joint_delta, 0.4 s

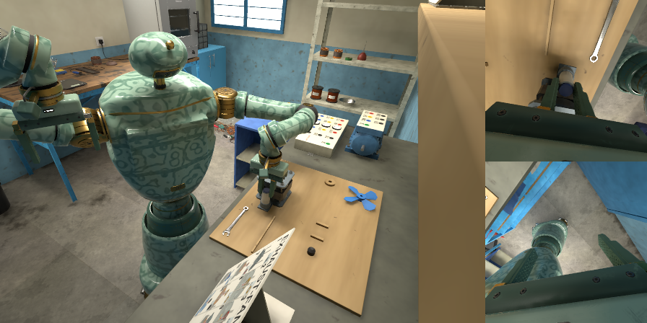R joints 154 64 -93 122 -105 148 -172, 318 -278 316, 0 0 -100, 0 -100 0, 110. L joints 96 53 -78 122 -131 122 -34, 440 218 82, 0 0 -100, -87 -49 0, 27. Torso joints 239. Base. Camera 946 -193 633, -71 44 -56, 51 86 3

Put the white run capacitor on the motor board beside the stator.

L485501496502492486507495 B500500500
